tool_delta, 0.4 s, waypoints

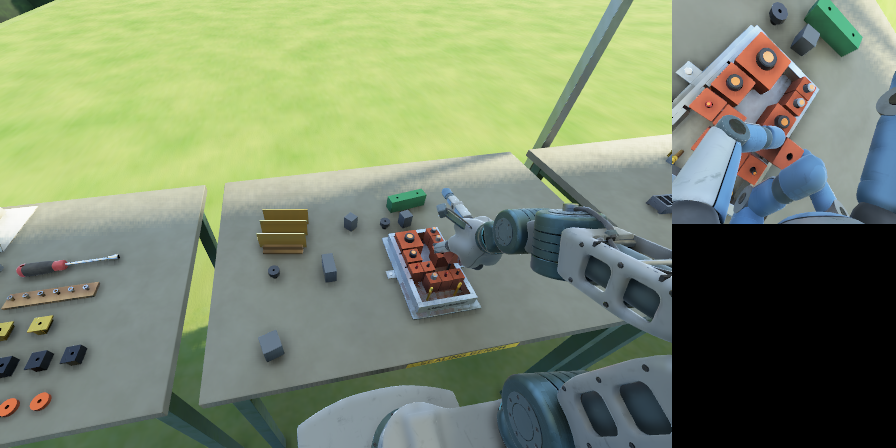R 278 548 461, -4 82 57, 99 -4 13, 23, tips 0 -12 154, 129 0 134, 0 30 162, 24 0 99. Base. Camera 654, 0 71 70, 100 0 0

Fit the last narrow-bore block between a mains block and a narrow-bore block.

R500499501500500500485t500510495i499500500m500479492r500500500 B500500500
